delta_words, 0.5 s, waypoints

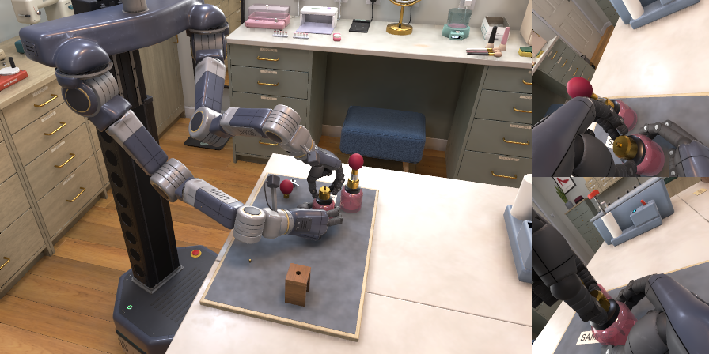R 139 713 894, 37 38 85, 92 0 -40, 50, tips 16 14 124, 23 80 125, 6 79 125, -10 43 56, -22 41 51. L 141 661 899, 0 100 0, -92 0 -39, 34, tips 15 -22 124, 23 -72 125, 6 -72 125, -10 -40 66, -21 -40 59. Base. Camera 767, -1 56 83, 100 1 0

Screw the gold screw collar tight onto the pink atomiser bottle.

R right 0 close 15t503545485i499475495m499477492r500499500l500500501 L right 0 ccw 6 close 13t500494500i501505500m500508500r500500500l500500500
